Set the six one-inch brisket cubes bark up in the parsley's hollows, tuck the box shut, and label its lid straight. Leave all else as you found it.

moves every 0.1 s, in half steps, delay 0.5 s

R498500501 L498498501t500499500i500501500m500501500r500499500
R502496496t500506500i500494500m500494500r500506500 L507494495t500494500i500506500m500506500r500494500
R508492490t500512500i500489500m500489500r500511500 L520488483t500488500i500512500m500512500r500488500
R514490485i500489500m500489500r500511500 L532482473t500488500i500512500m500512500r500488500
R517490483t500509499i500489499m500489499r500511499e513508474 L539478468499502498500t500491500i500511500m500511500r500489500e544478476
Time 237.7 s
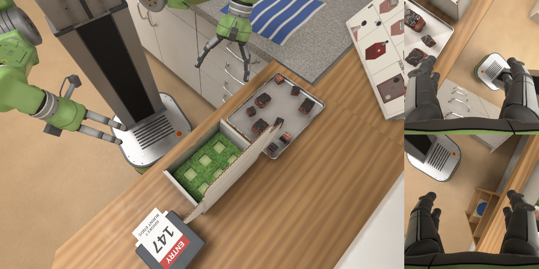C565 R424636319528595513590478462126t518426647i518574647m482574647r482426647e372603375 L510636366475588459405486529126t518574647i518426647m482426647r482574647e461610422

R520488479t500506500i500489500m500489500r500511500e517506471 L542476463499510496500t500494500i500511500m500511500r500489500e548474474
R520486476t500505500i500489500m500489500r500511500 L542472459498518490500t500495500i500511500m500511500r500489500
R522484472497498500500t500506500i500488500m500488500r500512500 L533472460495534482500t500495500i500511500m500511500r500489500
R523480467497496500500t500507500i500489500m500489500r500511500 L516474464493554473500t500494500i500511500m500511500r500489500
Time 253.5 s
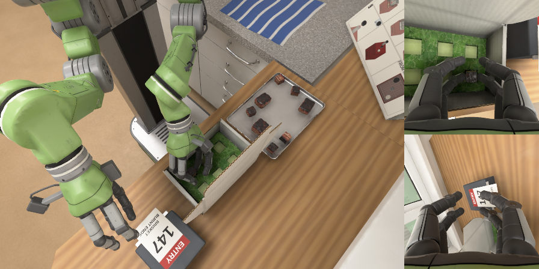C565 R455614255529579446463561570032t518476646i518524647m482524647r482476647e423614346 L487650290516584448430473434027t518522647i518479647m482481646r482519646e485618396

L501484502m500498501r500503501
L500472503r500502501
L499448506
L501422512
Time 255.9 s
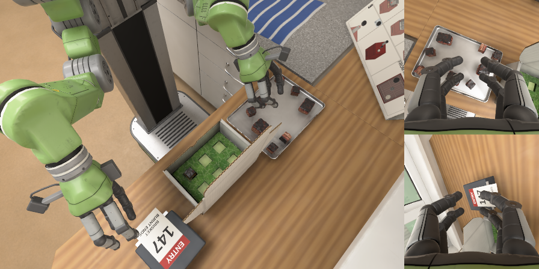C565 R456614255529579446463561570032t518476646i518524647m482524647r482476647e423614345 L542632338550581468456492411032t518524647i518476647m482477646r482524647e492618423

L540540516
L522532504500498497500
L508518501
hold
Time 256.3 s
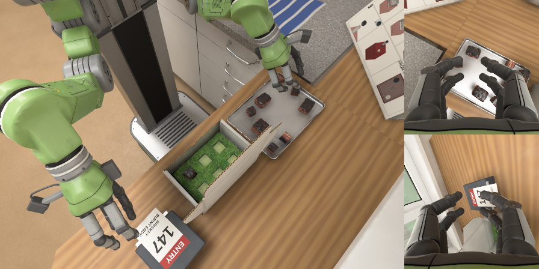C565 R456614255529579446463561570032t518476646i518524647m482524647r482476647e423614345 L560633353558578477467497406032t518524647i518476647m482477646r482524647e493620428

hold
hold
hold
L503516500
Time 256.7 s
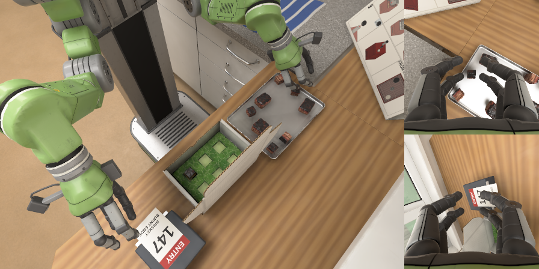C565 R456614255529579446463561570032t518476646i518524647m482524647r482476647e423614345 L569640357561577482471500404032t518524647i518476647m482477646r482524647e493623429

L504532499
L504538499
L501536502
L500528503
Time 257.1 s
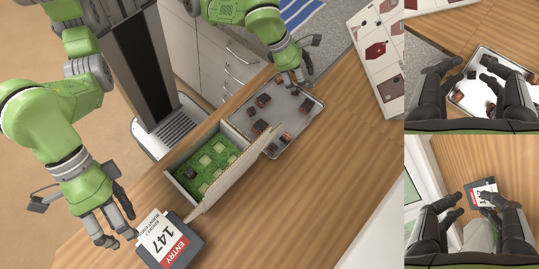C565 R456614255529579446463561570032t518476646i518524647m482524647r482476647e423614345 L569641357562577482471500404032t518524647i518476647m482477646r482524647e493623429

L500516503
L498508501
hold
hold
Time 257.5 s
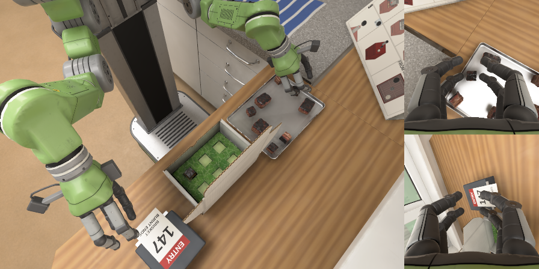C565 R456614255529579446463561570032t518476646i518524647m482524647r482476647e423614345 L570647357562577482471500404032t518524647i518476647m482477646r482524647e493625430

hold
L500498503t500495500i500505500m500504500r500495500
hold
Lt500495500i500505500m500504500r500495500
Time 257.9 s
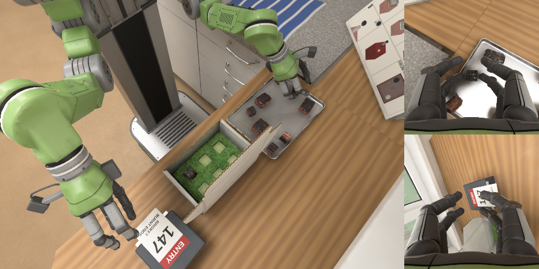C565 R456614255529579446463561570032t518476646i518524647m482524647r482476647e423614345 L570651357562577482471500404032t518524647i518476647m482477646r482524647e492626430

Lt500499500i500502500m500501500r500498500
Lt500496499i500506498m500506499r500494498
Li500507498m500507498r500493498
L500484503t500495499i500507498m500508498r500492498
L500456503t500497499r500492498
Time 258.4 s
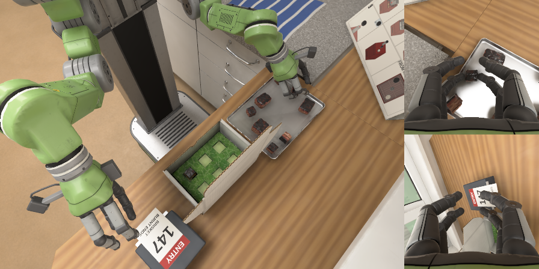C565 R456614255529579446463561570032t518476646i518524647m482524647r482476647e423614345 L570651357562577482471500404024t518520647i518480647m482480646r482520647e492626431

L489436491498502501500t500502501i500496501m500502500r500499500
L467430474497506502500i500495502
L444444454495510503500r500499500
L425468438493514505500m500503500
L416484429493516505500m500504500r500498500
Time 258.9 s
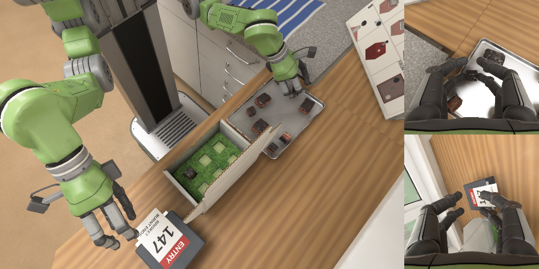C565 R456614255529579446463561570032t518476646i518524647m482524647r482476647e423614345 L570650357562577482471500404013t518515646i518486645m482481646r482518646e492626430

L414490426493518505500r500497500
L414490426491518504500m500504499
L414492426491518504500m500504499r500496499
L414492429492518506500
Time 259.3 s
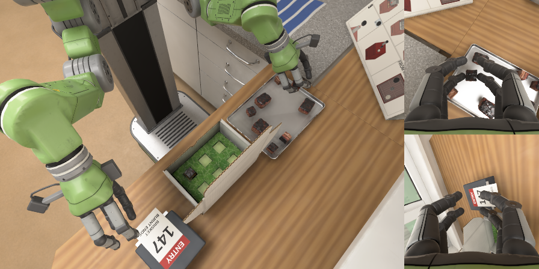C565 R456614255529579446463561570032t518476646i518524647m482524647r482476647e423614345 L564637352560577478467498405018t518517646i518483646m482480647r482519647e494622427

L414490429492518506500r500495498
L414490426492518506500m500505498
L414490426492518506500r500495498
L415488427492518506500r500495498
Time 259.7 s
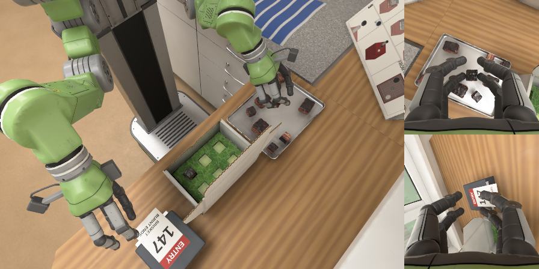C565 R456614255529579446463561570032t518476646i518524647m482524647r482476647e423614345 L546635336554577467457492410018t518517647i518483647m482481647r482520648e493621423

L415490427492518506500r500494498
L415490427490518507500
L415490427489518505500r500494498
L417494426491516504500m500506498
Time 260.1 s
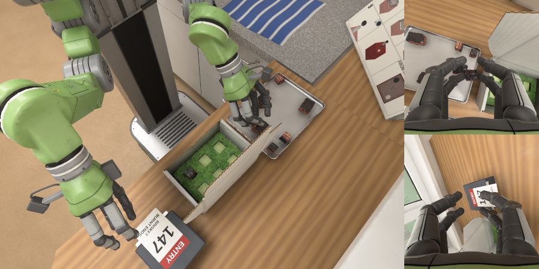C565 R456614255529579446463561570032t518476646i518524647m482524647r482476647e423614346 L528633320547577457446486417018t518517647i518483647m482481647r482519647e491620415

L424506426492516506500r500493498
L445524436493514505500
L480546453495508503500
L502552472497504502500r500493498
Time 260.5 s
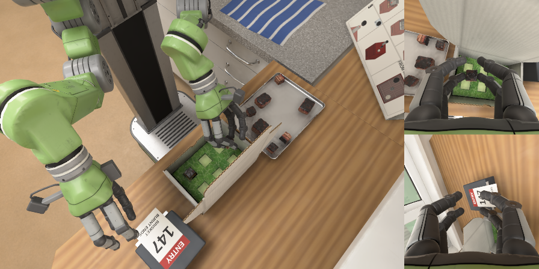C565 R455614255529579446463561570032t518476646i518524647m482524647r482476647e423614346 L510631304539576448437480425018t518517647i518483647m482481647r482519647e488618406

L511540485m500507498
L509520496r500492498
hold
hold
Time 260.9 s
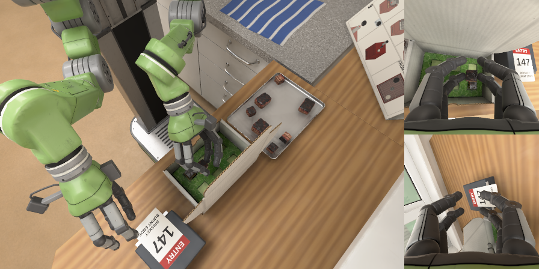C565 R455614255529579446463561570032t518476646i518524647m482524647r482476647e423614346 L494633289531574441430475433018t518517647i518483647m482481647r482519647e484617396

Lm500507497
L501500502m500508497
L505508497
L508520487r500492497
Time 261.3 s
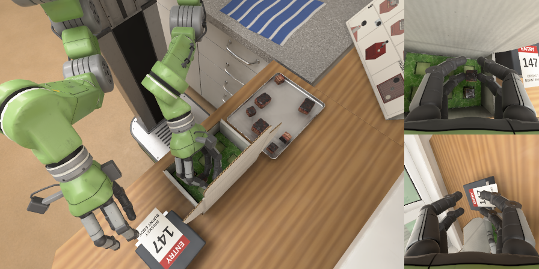C565 R456614255529579446463561570032t518476646i518524647m482524647r482476647e423614346 L494641284529574439430474434018t518517647i518483647m482481647r482519647e484619395

L510528483r500491497
L510528486
L505524494
L503520500
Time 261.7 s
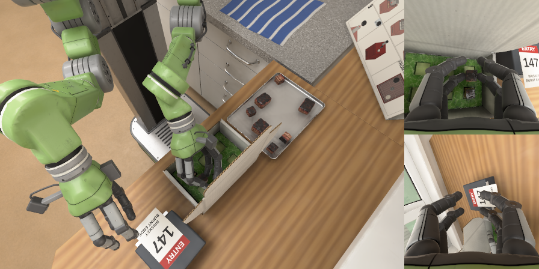C565 R455614255529579446463561570032t518476646i518524647m482524647r482476647e423614346 L494641284529574439429473434018t518517647i518483647m482482647r482518647e484619395

L500512503m500509497
Lr500491497
Lm500509498
hold
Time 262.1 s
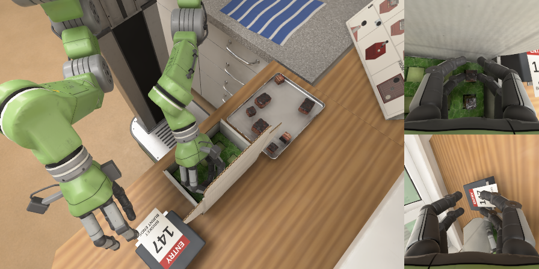C565 R456614255529579446463561570032t518476646i518524647m482524647r482476647e423614346 L497647280529574439430474434018t518517647i518483647m482482647r482518647e485620393

hold
Lt500506500i500494500m500503498r500496497
Lt500507500i500493500m500501498r500498498
Lm500500498r500499498
Lm500499499r500500499
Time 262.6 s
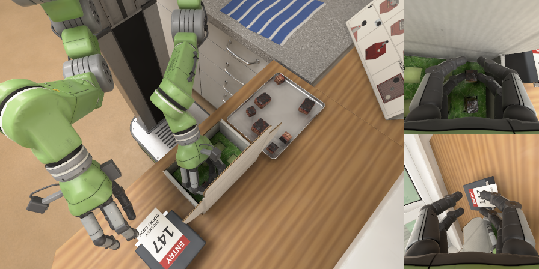C565 R455614255529579446463561570032t518476646i518524647m482524647r482476647e423614346 L497649280529574439430473434018t518517647i518483647m482482646r482518647e485621393

Lm500498500r500500499
L501498504m500497500r500501499
Lm500497501r500501500
L500494503m500496501r500502500
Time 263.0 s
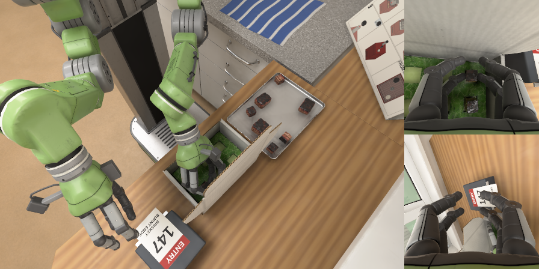C565 R455614255529579446463561570032t518476646i518524647m482524647r482476647e423614346 L497649280529574439429473434026t518522647i518479647m482482646r482519646e485621393

L498484504m500496501r500503501
L496468508m500497501r500503501
L490446517
L482424530r500501501
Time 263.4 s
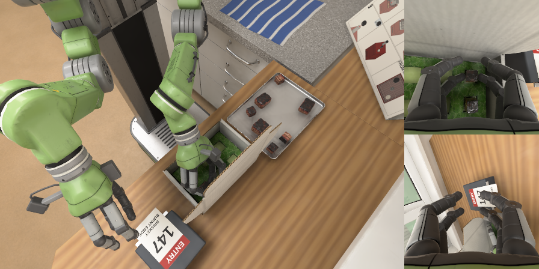C565 R455614255529579446463561570032t518476646i518524647m482524647r482476647e423614346 L496650280529574439429473434032t518524647i518476647m482480645r482520645e485621393

L490420548503494500500
L513436571506482505500
L538462583510472510500
L558486586509466513500
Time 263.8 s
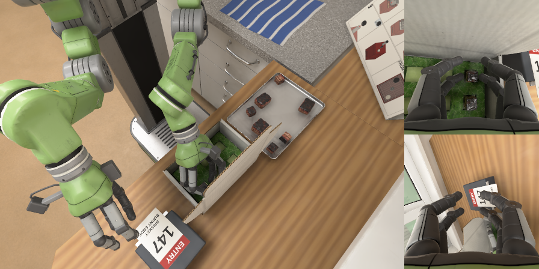C565 R456614255529579446463561570032t518476646i518524647m482524647r482476647e423614346 L496647281529574439429473434032t518524647i518476647m482477646r482523646e485620393

L571500587512464514500
L573504588513462515500
L572504586512462514500
L571504587512462514500
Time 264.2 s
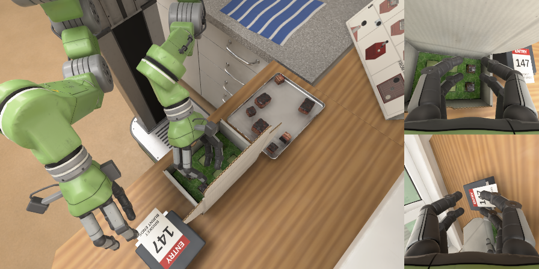C565 R455614255529579446463561570032t518476646i518524647m482524647r482476647e423614346 L495632290531575442433473430032t518524647i518476647m482476646r482524647e484617397

L572504589514462512500
L572504589515462514500
L572506589513462515500
L572506589513460515500
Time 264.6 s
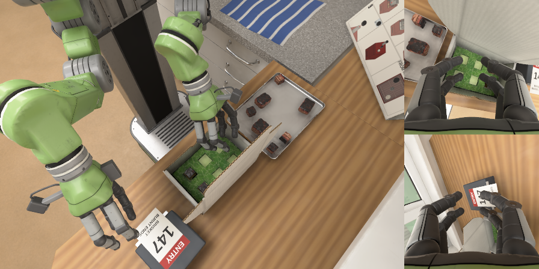C565 R456614255529579446463561570032t518476646i518524647m482524647r482476647e423614345 L508631308535582455455473415032t518524647i518476647m482476646r482524647e488616404

L572506589514460512500
L572504589514462512500
L571504592512462514500e519482516
L571506592513462515500e522486511
